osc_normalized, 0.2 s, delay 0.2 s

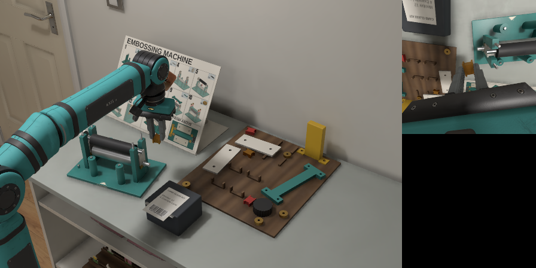R 562 -153 176, 1 -1 -100, 1 100 -1, 21. Base. Camera -660 -690 1117, 77 26 -58, 29 -96 -3

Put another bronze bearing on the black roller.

[-0.011, 0.074, -0.095, -0.011, -0.001, -0.052, 0.99, 0.000, 0.000, 0.000]
